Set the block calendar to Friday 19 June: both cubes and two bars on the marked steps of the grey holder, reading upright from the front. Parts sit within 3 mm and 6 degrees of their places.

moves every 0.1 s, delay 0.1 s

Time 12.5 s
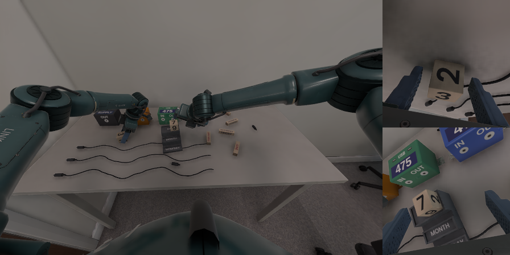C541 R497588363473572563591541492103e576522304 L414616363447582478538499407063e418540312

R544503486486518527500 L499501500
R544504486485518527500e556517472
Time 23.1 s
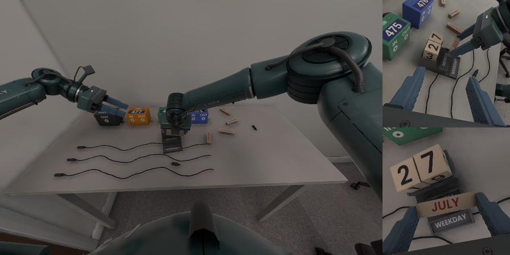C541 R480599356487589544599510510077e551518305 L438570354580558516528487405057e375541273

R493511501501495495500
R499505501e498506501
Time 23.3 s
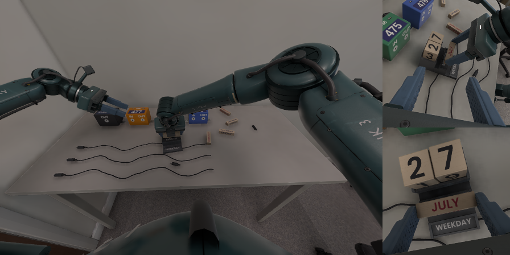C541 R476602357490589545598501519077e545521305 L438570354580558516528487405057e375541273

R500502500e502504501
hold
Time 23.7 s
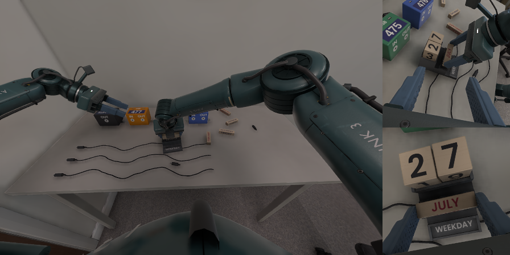C541 R476603357491589545598500520077e544523305 L438569354580558516528487405057e374541273

R500507500e502508502
R500508500501500500500e502511503
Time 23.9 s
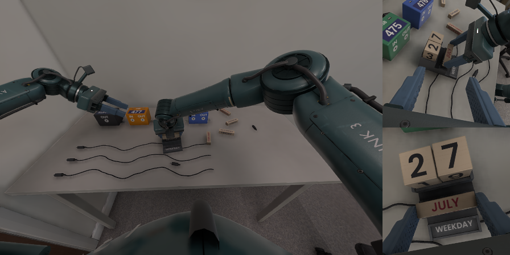C541 R476604357491589545598500520077e544523306 L438569354580558516528487405057e375541273

R500506500e503511503
R500505501
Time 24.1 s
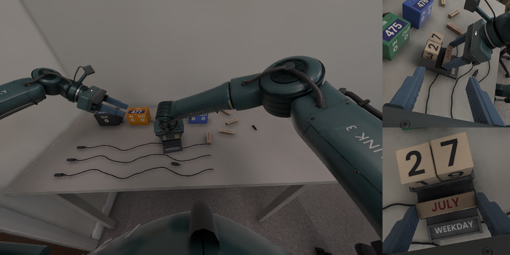C541 R476606357491589545598500520077e545526306 L438569354580558516528487405057e374541273

R500504502501500500500
R500504502507500501500e502503501
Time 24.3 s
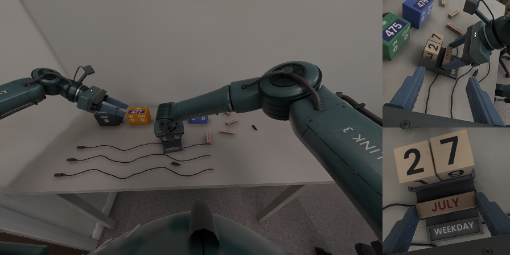C541 R476607357491588546598500520077e545528307 L438569354580558516528487405057e375541273

R500504499513500503500e505504502
R500503498510500503500
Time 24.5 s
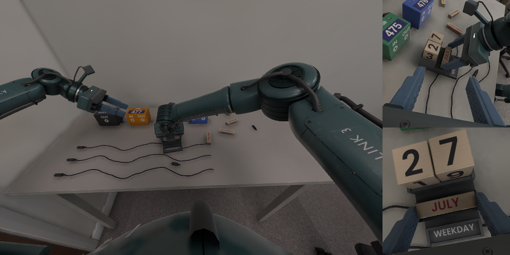C541 R476608358491587549598500520077e545528307 L438570354580558516528487405057e375541273

hold
hold
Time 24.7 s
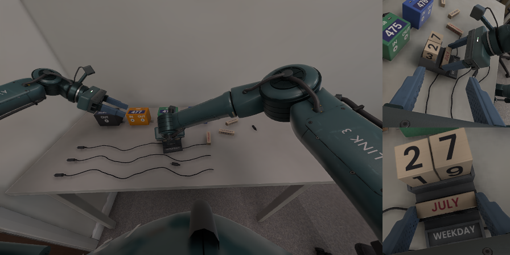C541 R476608357489581557598500520077e546529307 L438570354580558516528487405057e374541273

hold
R500502500500500500519
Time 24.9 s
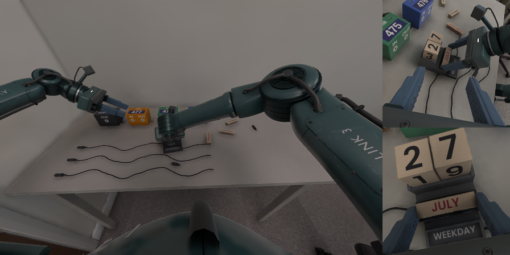C541 R476608357489581557598500519077e547529307 L438570354580558516528487405057e375541273

hold
hold
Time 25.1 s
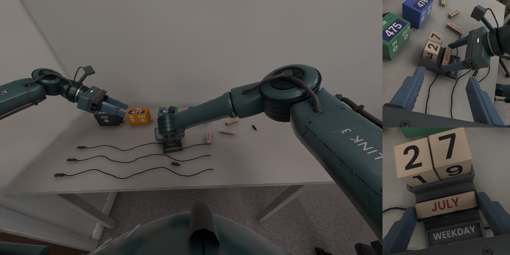C541 R476608357489581557598500519086e547529307 L438570354580558516528487405057e375541273

hold
hold
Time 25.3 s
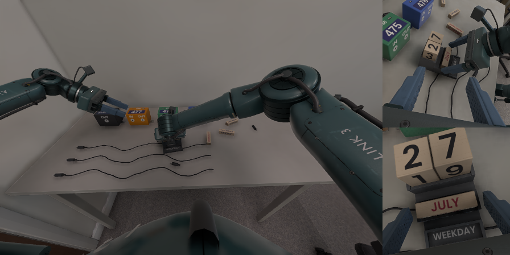C541 R476609357489581557598500519096e546529307 L438570354580558516528487405057e374541273

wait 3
R500495498
R502490498499500500506
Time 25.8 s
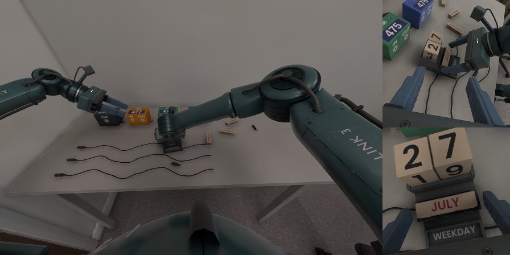C541 R476608357489581557598500520096e546529307 L438570354580558516528487405057e375541273

R511481500498502500500
R524476503496504501500
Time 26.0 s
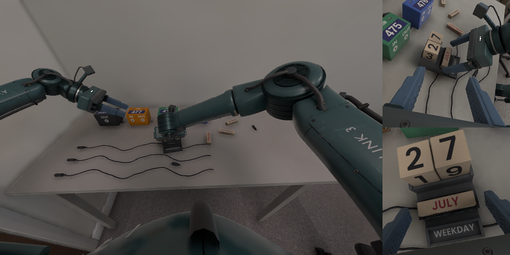C541 R477606357489582556598500519102e547527307 L438570354580558516528487405057e375541273

R539477507494506501500
R549484510492508501500
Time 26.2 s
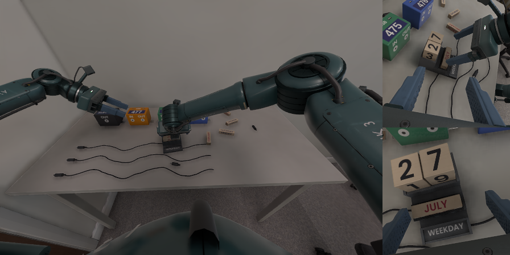C541 R483600357490583554599501516102e552524307 L438570354580557516528487405057e375541273

R554491512491509501500
R556495512491510501500
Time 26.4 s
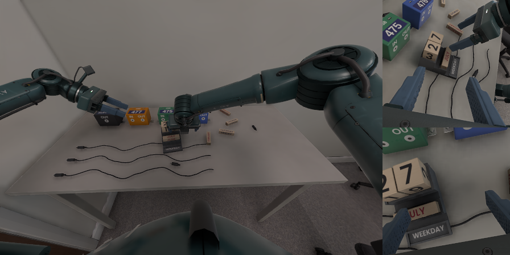C541 R493597360493587550599503510102e560521306 L438570354580557516528487405057e374541273

R557497512491510500500
R557499512491510500500
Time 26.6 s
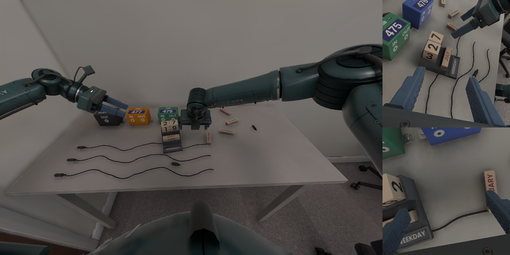C541 R505597362495589544600504502102e569521306 L438570354580557516528487405057e374541273

R557502513491510499500
R557505513492511499500
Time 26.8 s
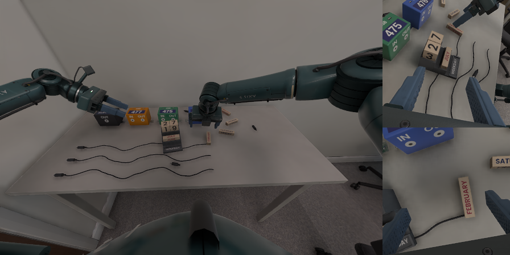C541 R517596365498592539600504495102e576521304 L438570354580557516528487405057e375541273

R555508513492510499500
R552512513493510499500
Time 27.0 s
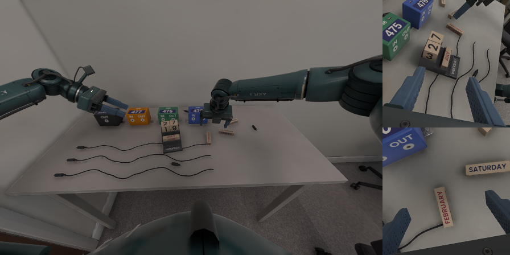C541 R529597368501594534599503487102e582523303 L438570354580558516528487405057e374541273

R544516511494508499500
R532518509496506498500
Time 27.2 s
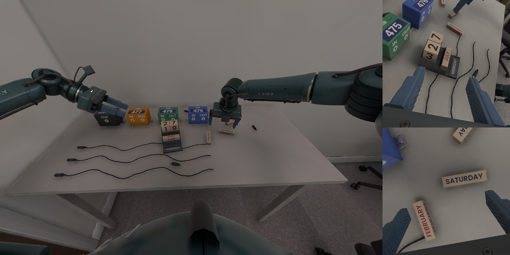C541 R539600371504596528598502480102e586525302 L438570354580558516528487405057e374541273

R519515506
R508510504499501499500
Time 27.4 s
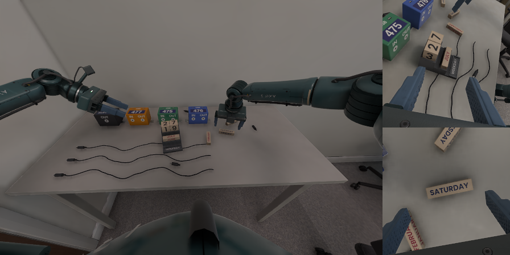C541 R545604372506596526597500477102e587528302 L438570354580558516528487405057e374541273

R502505502
hold
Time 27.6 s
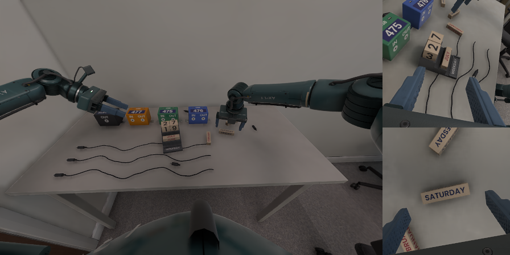C541 R546606373506597525597500477102e587530302 L438570354580558516528487405057e374541273

hold
hold
R500504501
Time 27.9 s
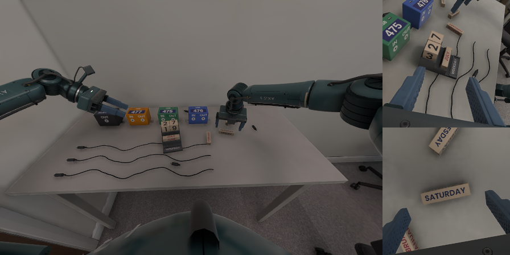C541 R546606373506597525597500477102e587530302 L438570354580558516528487405057e374541273

R500509503e496504502
R501515505500501501500e494506503
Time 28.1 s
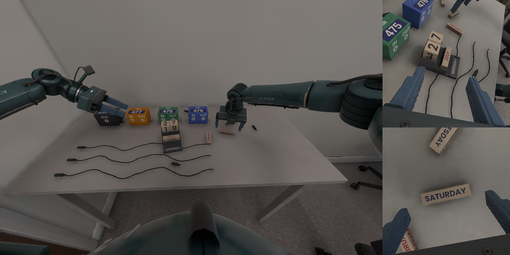C541 R546607373506597525597500477102e587530303 L438570354580558516528487405057e375541273

R501518506e494509503
R501518505e495511503
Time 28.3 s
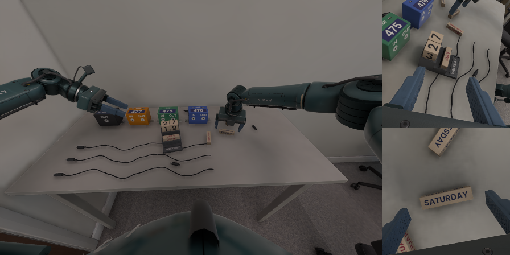C541 R547610375506597525597500476102e586531303 L438569354580558516528487405057e375541273

R500515503
R501509502
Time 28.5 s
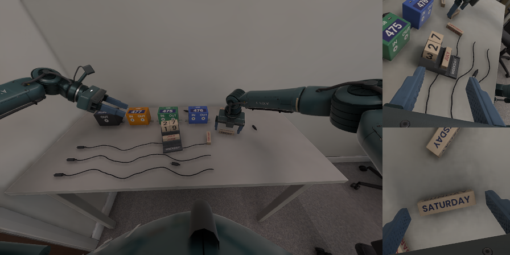C541 R547613376506597525597501476102e585534304 L438569354580558516528487405057e374541273

R501505501
hold
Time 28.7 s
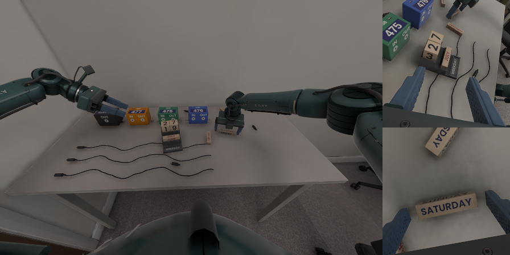C541 R547615376506597525597501476102e584535304 L438569354580558516528487405057e375541273

hold
R500500500500500500463
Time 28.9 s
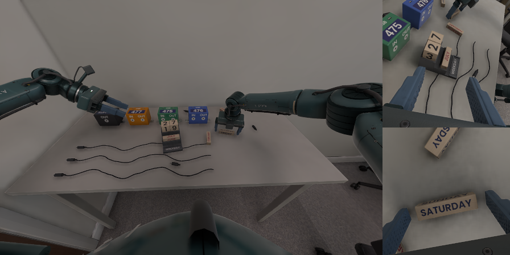C541 R547615376506597525597501476102e584535304 L438569354580558516528487405057e375541273

hold
hold
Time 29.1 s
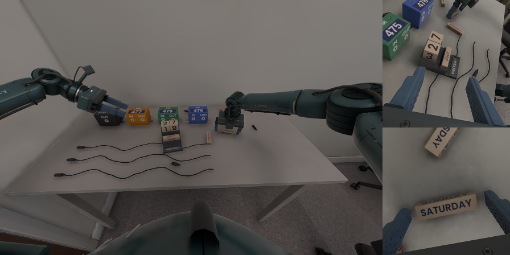C541 R547615376506597525597501476096e584535304 L438569354580558516528487405057e375541273

R500501501
hold
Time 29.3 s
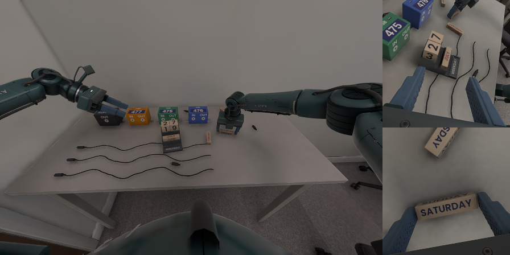C541 R547615376506597525597501476079e584535304 L438569354580558516528487405057e375541273

hold
hold
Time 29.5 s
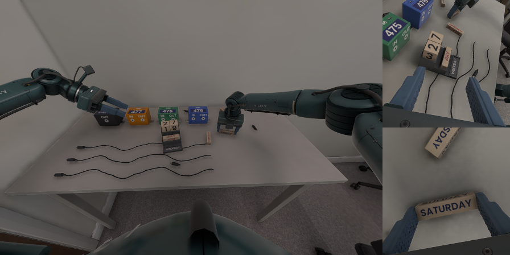C541 R547615376506597525597501476077e584536304 L438569354580558516528487405057e375541273

hold
R500498500
R499494499
R496480499500499500500
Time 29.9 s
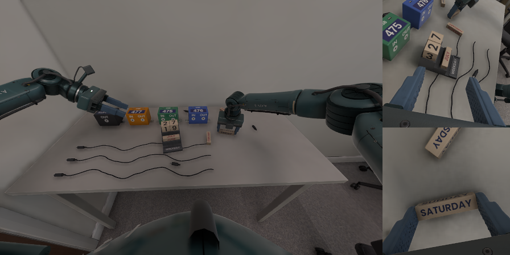C541 R547615376506597525597500476077e584535304 L438569354580558516528487405057e375541273

R490467497500498500500
R477459493499496500500
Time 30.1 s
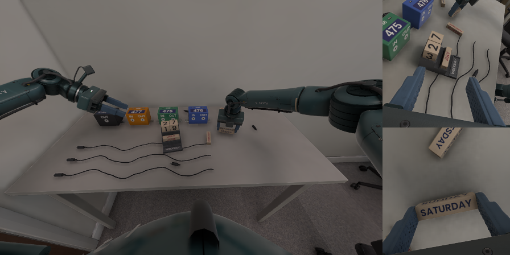C541 R546610376506597525597501477077e584534304 L438570354580558516528487405057e374541273

R464461488498494499500
R453468485497492499500
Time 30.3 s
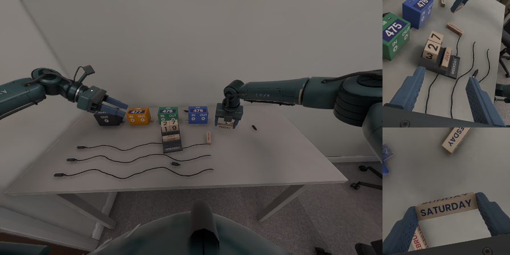C541 R540602374505597525598500480077e584529304 L438569354580558516528487405057e374541273

R449477483496491500500
R446484482496490500500
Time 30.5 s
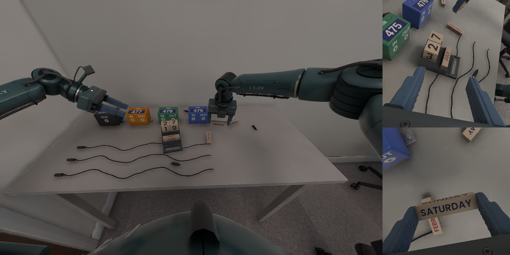C541 R530596370504597523599499486077e580525304 L438569354580558516528487405057e375541273

R445489481497490500500
R444495480497490500500
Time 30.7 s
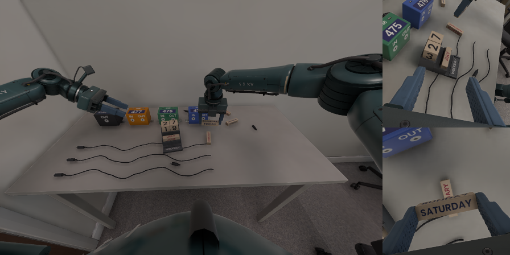C541 R519593366503598520600499493077e574524305 L438569354580558516528487405057e374541273

R443500480497490501500e463500504
R444506480497490501500
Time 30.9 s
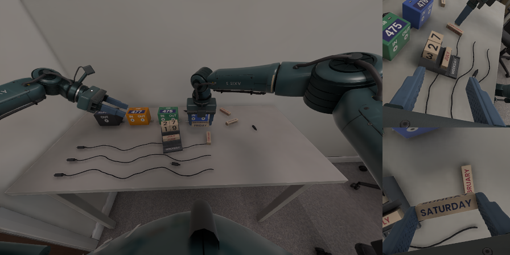C541 R507592362502598518600498500077e567524306 L438569354580558516528487405057e375541273

R446510480497490501500
R450519479497491501500
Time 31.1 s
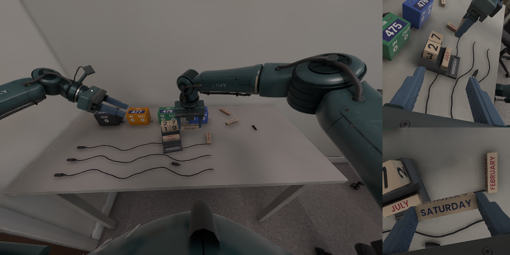C541 R496594358500599516600499508077e559524307 L438570354580558516528487405057e375541273

R455526480498491501500
R467531485499494500500
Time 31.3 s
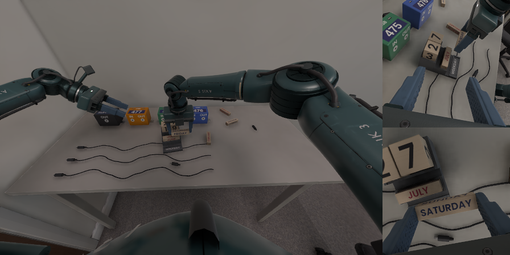C541 R485598353498599514599500514077e551527307 L438570354580558516528487405057e375541273

R480531489499496500500
R491524493
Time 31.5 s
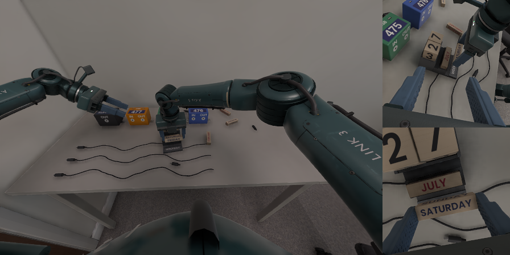C541 R479605350498599513598499518077e545531307 L438570354580558516528487405057e375541273

R497514497
hold
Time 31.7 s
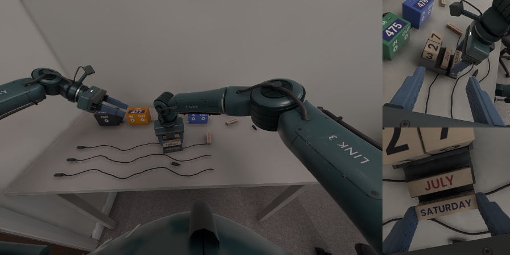C541 R477609349498599513598500519077e543535307 L438570354580558516528487405057e375541273

hold
hold
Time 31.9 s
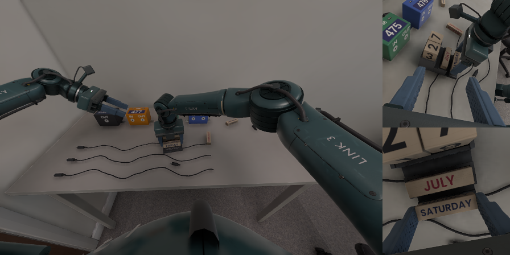C541 R477610349498599513598500519077e543535307 L438570354580558516528487405057e375541273

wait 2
R501502497
R502505495
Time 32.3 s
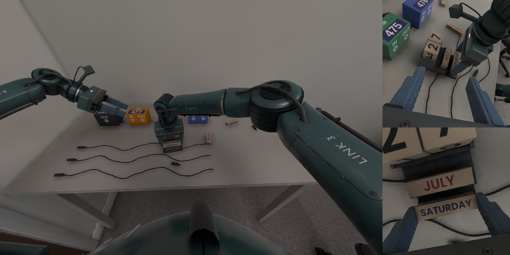C541 R477610349497599513598500519077e543535307 L438570354580558516528487405057e375541273

R502505495500499500500
R501504496
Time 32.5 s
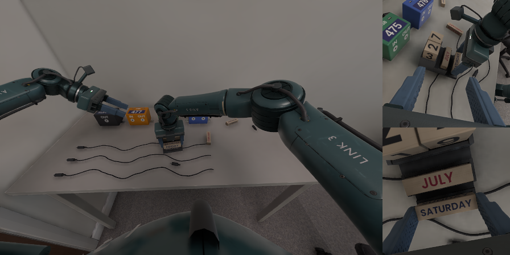C541 R478611348497599513598500519077e544535307 L438570354580558516528487405057e375541273

R500504497
R500505499
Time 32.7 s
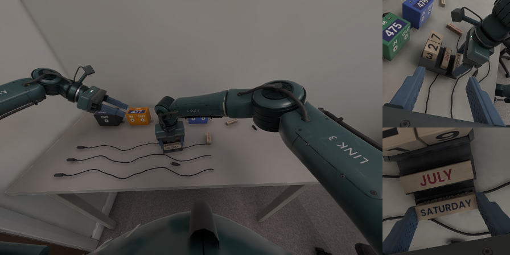C541 R478612347497599513598500520077e544536307 L438570354580558516528487405057e375541273

R500505501
R499504503501500501500
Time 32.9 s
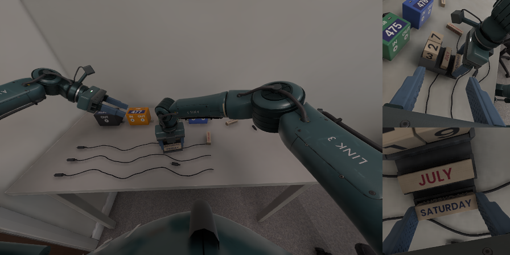C541 R478613347497599512598500520077e544536307 L438570354580558516528487405057e375541273

R499503502507500502500
R500503499513500503500
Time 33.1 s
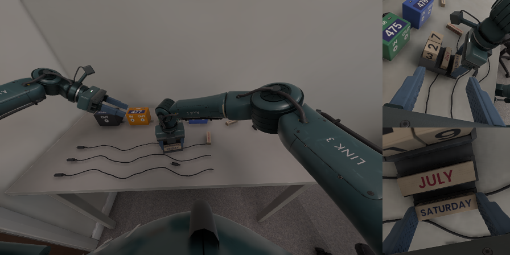C541 R478614348497599514598501520077e544537307 L438570354580558516528487405057e375541273

R501502498511500502500
hold
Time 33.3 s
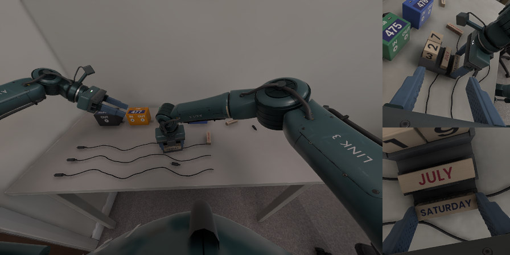C541 R478614347495597524598500520077e546534308 L438570354580558516528487405057e375541273

hold
hold
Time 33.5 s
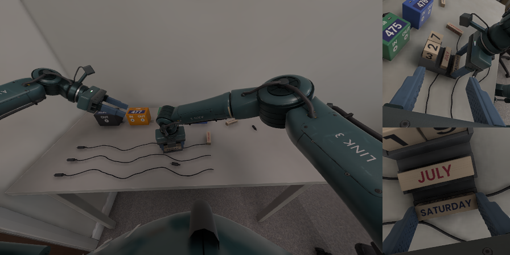C541 R478614347495596526598500520077e547533308 L438570354580558516528487405057e375541273

R500501499499500500519
hold
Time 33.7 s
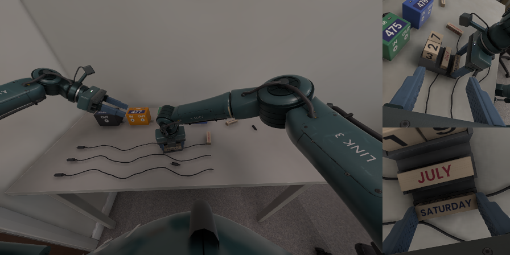C541 R478614347495596526598500520077e547533308 L438570354580558516528487405057e375541273

hold
hold
